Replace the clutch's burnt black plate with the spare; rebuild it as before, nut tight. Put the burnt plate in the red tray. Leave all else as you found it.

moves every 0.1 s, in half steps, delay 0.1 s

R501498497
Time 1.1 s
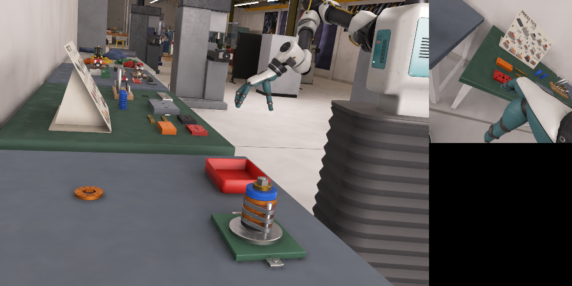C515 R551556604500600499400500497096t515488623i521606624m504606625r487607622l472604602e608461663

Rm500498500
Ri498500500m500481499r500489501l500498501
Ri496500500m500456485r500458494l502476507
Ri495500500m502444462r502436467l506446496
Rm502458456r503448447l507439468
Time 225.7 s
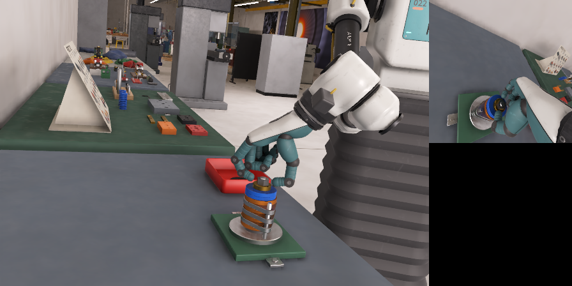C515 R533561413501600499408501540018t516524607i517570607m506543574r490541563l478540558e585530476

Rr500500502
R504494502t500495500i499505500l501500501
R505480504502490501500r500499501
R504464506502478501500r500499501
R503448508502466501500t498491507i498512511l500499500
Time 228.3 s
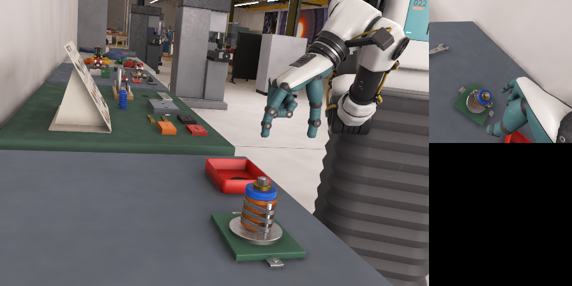C515 R543538421501600500407501464055t515499624i515594625m506543574r490540566l479539559e593537487

done
